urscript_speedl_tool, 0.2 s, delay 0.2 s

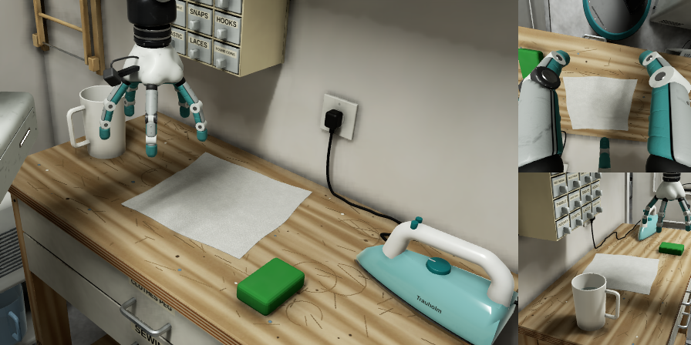R -154 437 912, 0 100 0, -10 0 100, 156, tips 0 -86 147, 81 -27 147, 50 69 147, -50 69 147, -81 -27 147. Camera 676, 3 49 87, 100 -7 0

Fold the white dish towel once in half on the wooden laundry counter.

speedl(in_tool([-0.071, -0.034, 0.048, -0.02, -0.02, -0.08]), a=5)
rq_move(51)
set_thumb([0.000, 0.014, 0.000])
set_index([-0.035, 0.010, 0.000])
set_middle([-0.020, -0.027, 0.000])
set_ring([0.020, -0.027, 0.000])
set_little([0.035, 0.010, 0.000])
